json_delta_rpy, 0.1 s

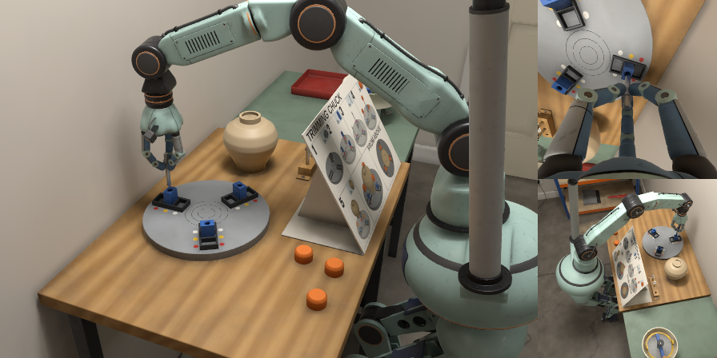R 586 129 137, 0 0 -100, 98 -21 0, 5, tips 0 -11 146, 9 5 146, -9 5 145. Base. Camera -48 1036 766, 33 -78 -53, -92 -39 0

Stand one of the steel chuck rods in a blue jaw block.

{"arm": {"position": {"x": -0.6, "y": 0.0, "z": -4.9}, "grip": 0.00}}
